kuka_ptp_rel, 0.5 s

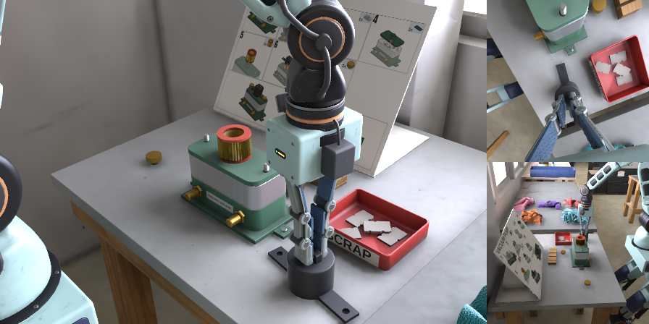R joints 2 15 -32 123 12 45 -123, 357 -196 67, 0 0 -100, 99 -16 0, 11. Torso joints 280. Camera -55 -538 513, 57 64 -51, 73 -68 -5

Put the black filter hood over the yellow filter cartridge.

PTP_REL {A1 -3.32, A2 -8.00, A3 -0.65, A4 -4.89, A5 -6.90, A6 11.39, A7 7.37}
GRIP(0.0)
